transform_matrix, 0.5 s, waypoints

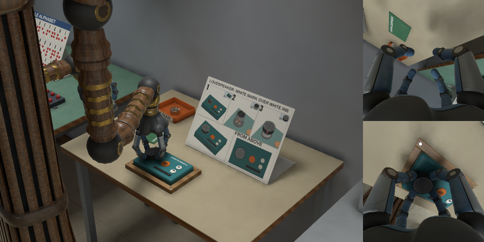R 407 58 65, 0 0 -100, 6 -100 0, 52, tips 0 -36 178, 35 -1 177, 0 35 177, -37 -1 178. L 356 341 162, 48 17 -86, -84 -17 -51, 72, tips 0 46 179, 46 0 179, 0 -46 179, -46 0 179. Base. Camera -458 -1544 1286, 46 73 -51, 84 -54 -2
right matrix: 0.998 0.057 -0.001 0.407 0.057 -0.998 0.003 0.058 -0.001 -0.003 -1.000 0.065; gripper: 0.052; thumb: 0.000 -0.036 0.178; index: 0.035 -0.001 0.177; middle: 0.000 0.035 0.177; ring: -0.037 -0.001 0.178
left matrix: 0.237 -0.844 0.482 0.356 -0.970 -0.173 0.173 0.341 -0.063 -0.508 -0.859 0.162; gripper: 0.072; thumb: 0.000 0.046 0.179; index: 0.046 0.000 0.179; middle: 0.000 -0.046 0.179; ring: -0.046 0.000 0.179
base: 0.000 0.000 0.000

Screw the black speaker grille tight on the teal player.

right matrix: 0.996 -0.084 -0.003 0.407 -0.084 -0.996 0.003 0.057 -0.003 -0.003 -1.000 0.067; thumb: 0.000 -0.038 0.178; index: 0.036 -0.001 0.177; middle: 0.000 0.037 0.177; ring: -0.039 -0.001 0.178
left middle: 0.000 -0.046 0.178
